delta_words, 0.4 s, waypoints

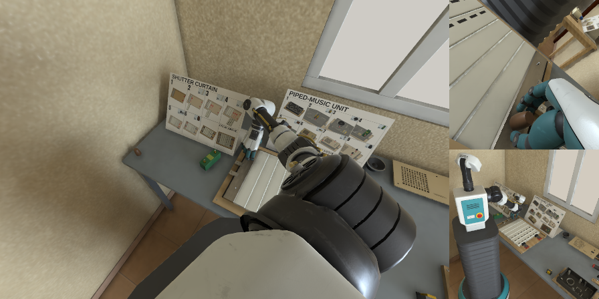R 131 712 482, 0 100 0, -46 0 -89, 29, tips 15 24 125, 24 68 125, 6 69 126, -10 40 66, -21 39 59. Base. Head -42 54. Camera 1542, 0 81 58, 100 0 0

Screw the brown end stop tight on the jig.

R right 1 up 1 away 1 cw 1 close 23t501510499i499494500m500492499r500500499l500500500 B501500501
